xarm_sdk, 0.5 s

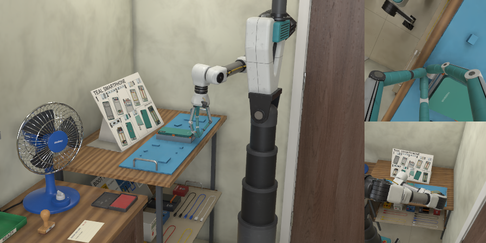R 362 -185 50, 4 1 -100, 99 14 4, 3, tips 0 -4 198, 10 3 199, -9 3 200. Base. Camera -507 1681 809, 43 -84 -32, -89 -46 1
arm.set_servo_cartesian([362.2, -184.8, 49.5, 177.6, -0.1, 97.9])
arm.set_gripper_position(12)
arm.move_thumb(0.0, -3.7, 198.4)
arm.move_index(9.7, 2.6, 199.4)
arm.move_middle(-8.8, 2.7, 199.8)
base.move(0.0, 0.0, 0.0)

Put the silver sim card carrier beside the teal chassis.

arm.set_servo_cartesian([373.5, -182.8, 48.2, 178.8, 0.2, 98.3])
arm.set_gripper_position(0)
arm.move_thumb(0.0, -2.3, 198.1)
arm.move_index(0.7, 0.6, 196.4)
arm.move_middle(-0.4, 0.3, 196.8)
base.move(0.0, -0.1, 0.0)
